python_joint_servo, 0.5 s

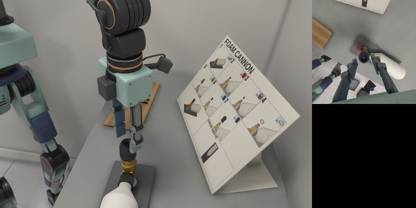R joints -22 48 -22 72 19 63 97, 629 103 198, 0 1 -100, 99 -14 0, 48. Torso joints 435. Camera 951 -175 620, -52 59 -61, 73 68 4
arm.servo_j([-0.388, 0.840, -0.383, 1.256, 0.324, 1.107, 1.686])
arm.gripper.move(0.048)
torso.move(0.435)

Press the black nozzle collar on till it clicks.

arm.servo_j([-0.384, 0.868, -0.375, 1.271, 0.333, 1.065, 1.680])
